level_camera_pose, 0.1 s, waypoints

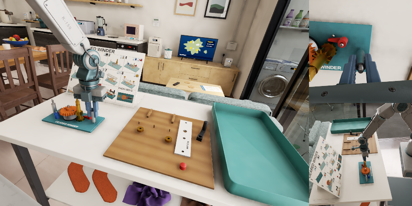R -223 349 531, 0 100 0, 100 0 -8, 15. Camera 406, 4 46 89, 100 -10 0
R444587383500600500600500492015

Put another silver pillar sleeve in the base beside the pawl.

R444590383500600500600500492008
